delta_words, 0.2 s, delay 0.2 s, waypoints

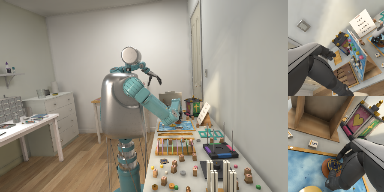R 258 484 1410, -14 99 10, 61 0 79, 20, tips 17 22 107, 17 70 108, 6 45 65. L 89 174 1645, 0 100 0, -100 0 -4, 96, tips 15 12 123, 21 -106 124, 4 -106 125. Base. Camera 507, -1 17 99, 100 8 0

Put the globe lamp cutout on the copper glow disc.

R right 2 down 3 near 1 tipaway 0 close 15t500502499i501495498m500500500 L right 1 B500500500
